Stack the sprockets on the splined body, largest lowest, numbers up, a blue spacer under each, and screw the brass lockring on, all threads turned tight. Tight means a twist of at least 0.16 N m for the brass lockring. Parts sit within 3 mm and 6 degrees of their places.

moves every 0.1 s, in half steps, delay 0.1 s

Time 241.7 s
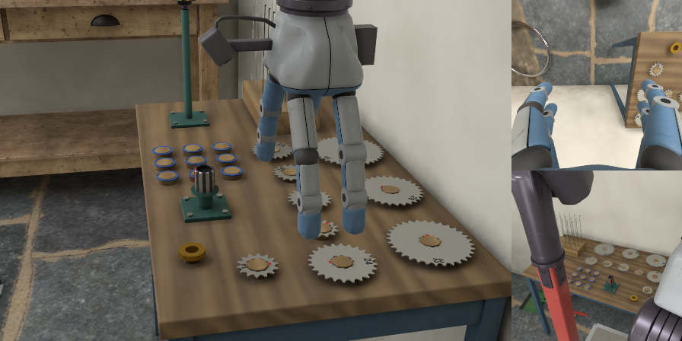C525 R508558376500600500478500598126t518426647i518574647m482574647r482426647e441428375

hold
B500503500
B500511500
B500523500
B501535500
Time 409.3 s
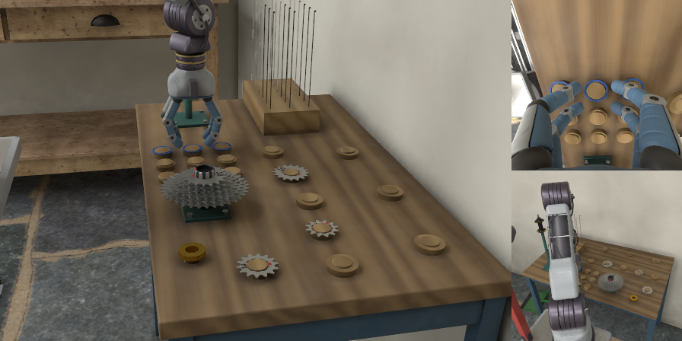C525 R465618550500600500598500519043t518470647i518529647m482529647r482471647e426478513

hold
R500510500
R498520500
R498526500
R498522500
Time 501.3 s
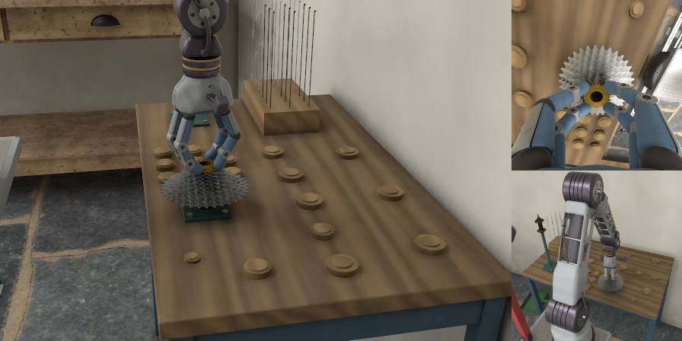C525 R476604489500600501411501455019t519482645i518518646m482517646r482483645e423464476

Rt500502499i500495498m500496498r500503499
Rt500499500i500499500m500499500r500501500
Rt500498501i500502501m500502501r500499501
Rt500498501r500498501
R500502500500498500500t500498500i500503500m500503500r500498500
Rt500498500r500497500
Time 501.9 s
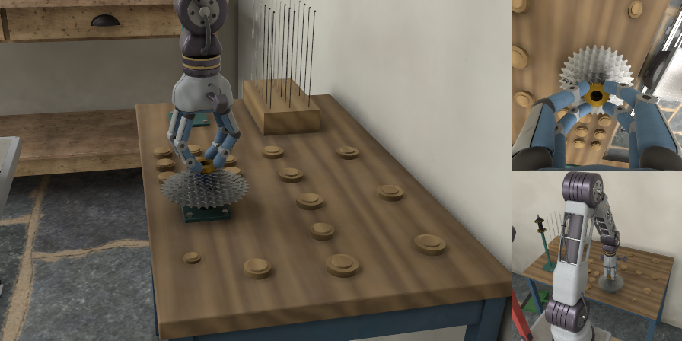C525 R476603489500600501410501455019t519482645i518518646m482517646r482483645e422464476

Rt500496500i500505500m500505500r500496500
hold
R500502500500490500500
R500500500500452500500t500498501i500503501m500504501r500497501
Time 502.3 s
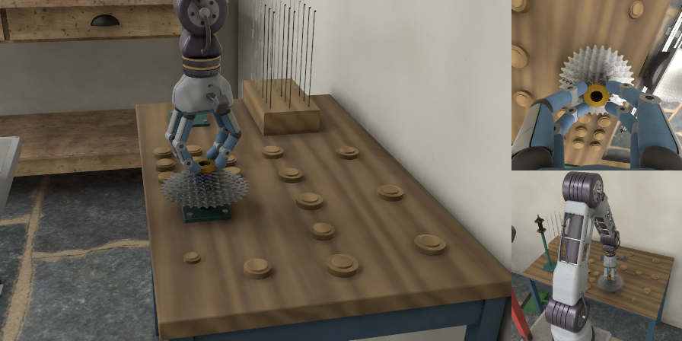C525 R476603489500600500411501454028t519478645i518522646m482521646r482479645e423464476

R498500500500410500500t500498501r500497501
R500500498500388500500t500497501r500497501
R500500498500382500500i500501500
R500500498500382500500i500501500m500501500r500498500
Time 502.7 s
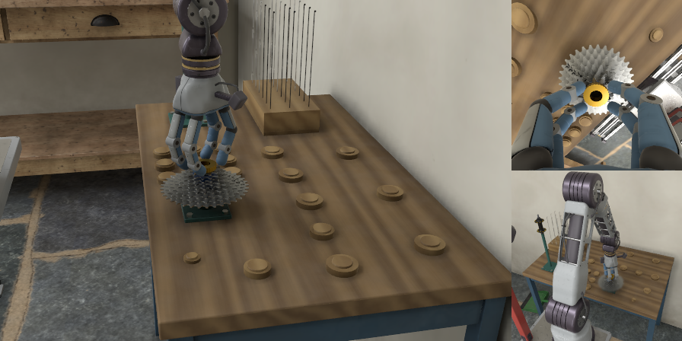C525 R476604488500600500454500411033t519476646i518524646m482524647r482476646e423464476

R500500500500382500500
R500500500500382500500r500499500
R500500500500382500500
R500500498500382500500
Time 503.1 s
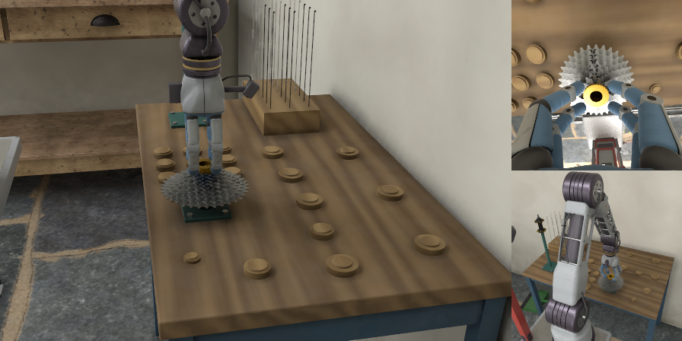C525 R476603488500600500535500406034t519475646i518525646m482525647r482475646e423464476

R502500498500382500500
R502500500500382500500
R502500500500380500500
R500500500500380500500
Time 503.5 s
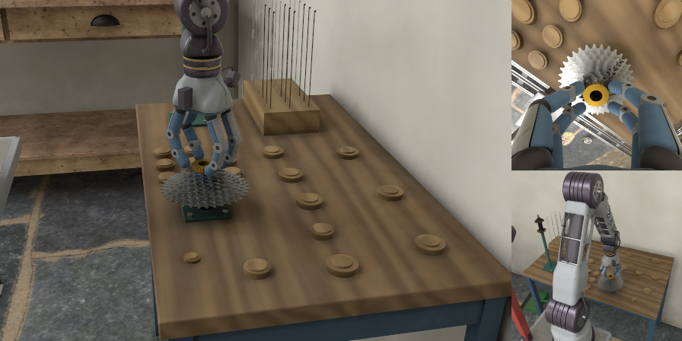C525 R476604488500600500593500462034t519475646i518525646m482525647r482475646e423464476

R500500500502390500500
R500500500502428500500
R502500500500470500500
hold
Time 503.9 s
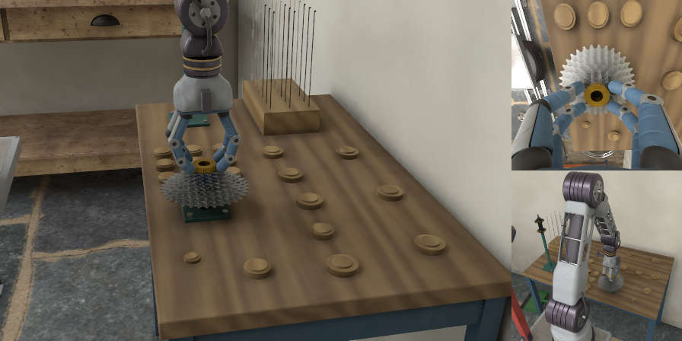C525 R476603488500600500597500525034t519475646i518525646m482525647r482475646e423464476

hold
hold
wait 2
R500502500
hold
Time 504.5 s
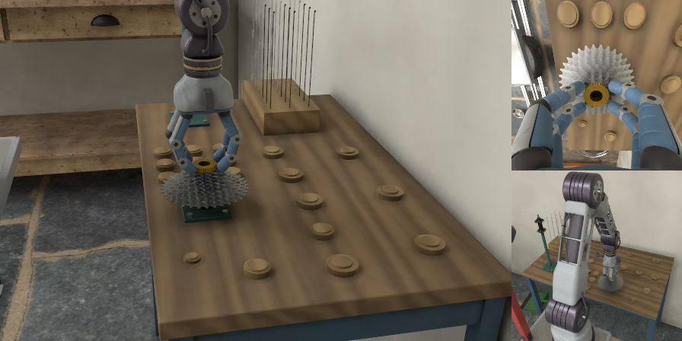C525 R476604488500600500597500525034t519475646i518525646m482525647r482475646e423464476

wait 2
Rt500501500i500499500m500498500r500501500
Rt500504500i500495500m500494500r500504500
Rt500507500i500492500m500491500r500508500
Rt500510500i500489500r500510500
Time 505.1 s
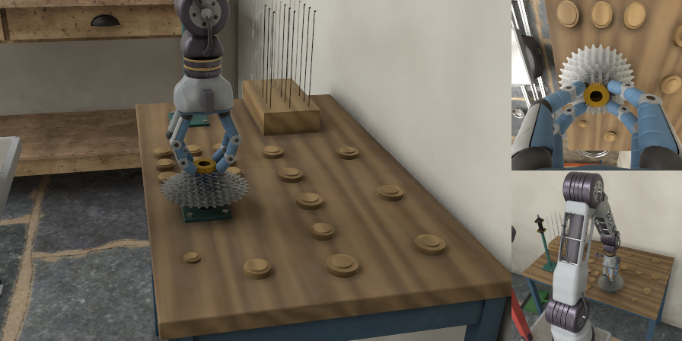C525 R476604488500600500597500525026t519479646i518521646m482520647r482478646e423464476

R500500500500502500500t500503500i500495500m500494499r500504500
R500500500500510500500t500501500i500498500m500498500r500501500
R500500500500546500500t500506497i500490496m500491496r500508497
R498500500500586500500t500512495i500483493m500484493r500515494
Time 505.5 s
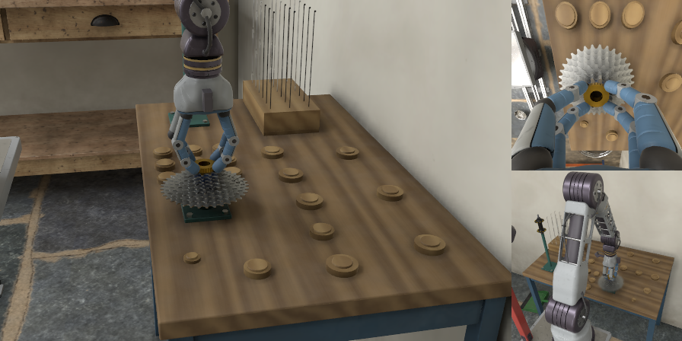C525 R476604488500600500598500520023t519480647i518519647m482517647r482481647e423464476

R498500500500608500500i500484494m500485494
R498500500500614500500t499509497
R498502500500614500500t499506498i500487495m500490497r500510497
R498504500500614500500i500489495m500490496
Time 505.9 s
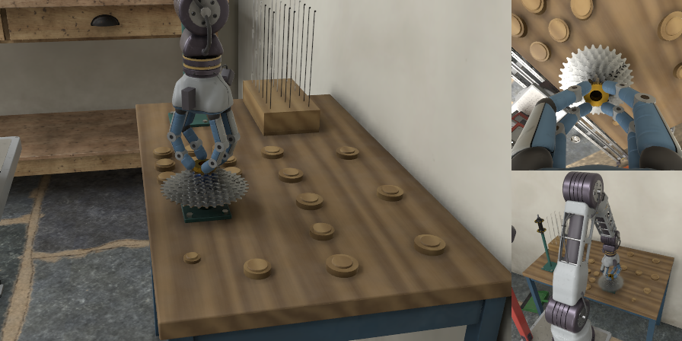C525 R476603488500600500580500440015t519485644i518516646m482514645r482484645e423464476

R498504500500614500500t499505499i500488495m500489496r500511496
R500504502500614500500t499506498i500487495m500487495r500512495
R500504502500614502500t499507497i500485494m500486494r500514494
R500504502500614502500t500508497i500484493m500485493r500515493
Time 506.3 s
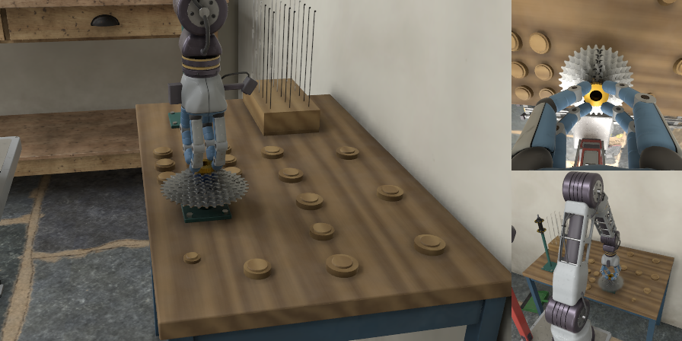C525 R476603488500600501512501401015t519485645i518516646m482514645r482484646e423464476

R500504502498614500500t500509497i500483493m500484493r500516493
R500504502498606500500i500482492m500482492r500518492
R502504500500570500500t499510496i500481492
hold
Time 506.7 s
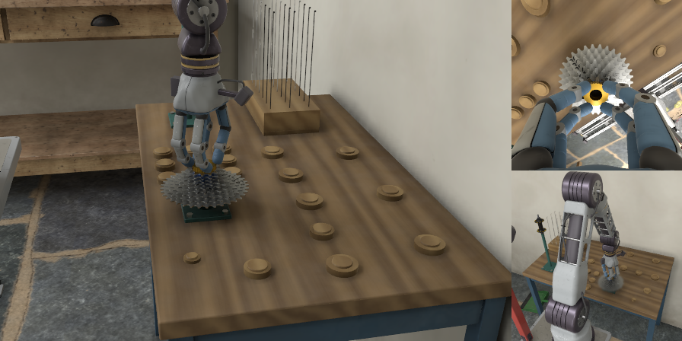C525 R476603489500600500450500414016t519484645i518516646m482513645r482486645e422463476

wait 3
Rt499509497i500483493m500486494r500514494
Rt499500499i500495497m500498498r500502498
Rt500489501i500509500m500512501r500489501
Rt500486502i500514501m500517502r500484502
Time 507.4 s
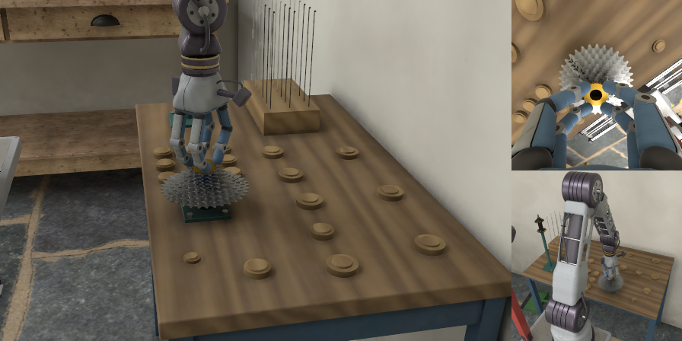C525 R476603489500600500449500414018t519483644i518517645m482514644r482484645e422464476

R502504498500512500500t500485502i500516501m500519502r500483502
Rt500493501i500509501m500511501r500490501
Rt500498500i500503500m500504500r500497500
Rt500501500
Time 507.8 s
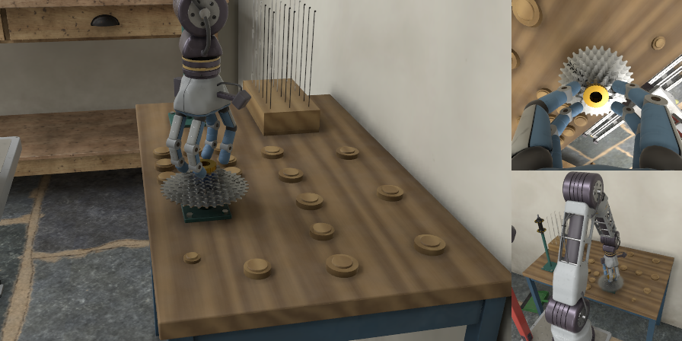C525 R476604488500600500445500416046t519469647i518531646m482531647r482469647e423464476

Ri500499500m500499500r500501500
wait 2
R500480500t500496500i500504500m500504500r500496500
R498456500t500493500i500507500m500507500r500493500
R490428498t500490500i500510500m500510500r500490500
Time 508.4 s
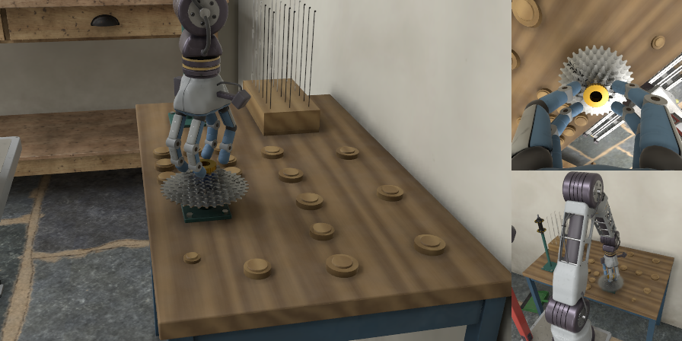C525 R476601488500600500445500417048t519468646i518532646m482532647r482468647e419462475

R478414496t500491500i500510500m500510500r500490500
R465408492
R459416491
R463436492
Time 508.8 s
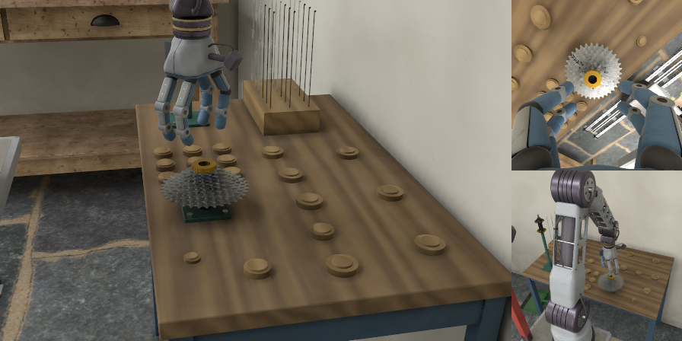C525 R471584487501600500445501417068t519458647i518542646m482542647r482458647e402455471

R475456494
R489480496
hold
R500502500
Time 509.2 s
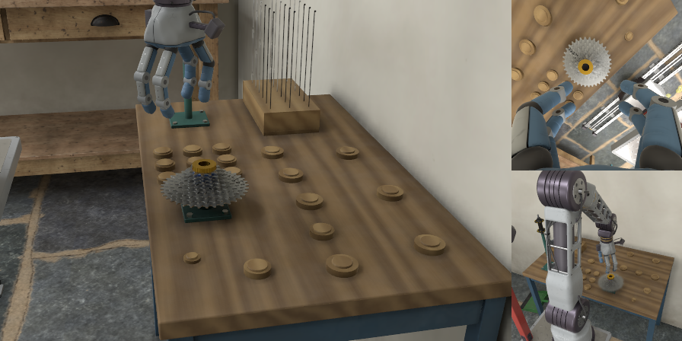C525 R466576486501600500445500417069t519458647i518543646m482543647r482457647e395454469

hold
R500500500
hold
hold
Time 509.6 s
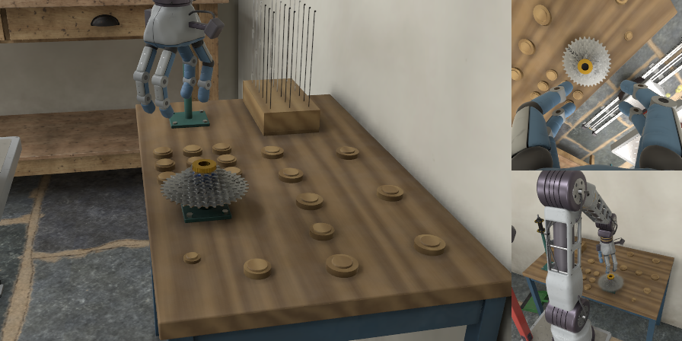C525 R466576486500600500445500417069t519458647i518543646m482543647r482457647e395454469

hold
hold
hold
hold
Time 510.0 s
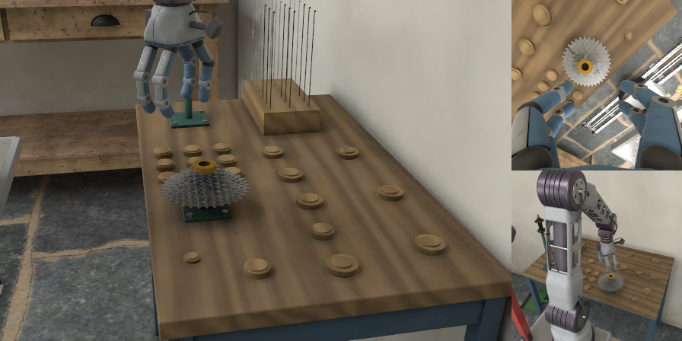C525 R466576486500600500445500417069t519458647i518543646m482543647r482457647e395454469

done
